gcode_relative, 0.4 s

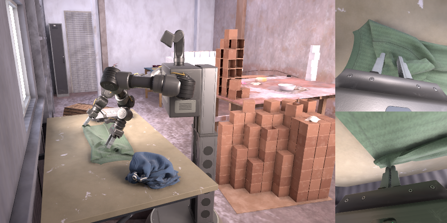R 689 -412 839, 62 16 -77, -26 97 0, 3. L 482 58 852, 51 14 -85, 26 -96 0, 35. Base. Camera 331 1533 1467, -13 -95 -27, -99 14 0

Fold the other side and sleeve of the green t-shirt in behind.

T1 G91 G1 X12.4 Y2.9 Z31.1 A-2.7 B10.3 C-0.1 S19.6
T2 G91 G1 X28.5 Y-1.2 Z26.2 A-3.4 B12.3 C-0.2 S19.5
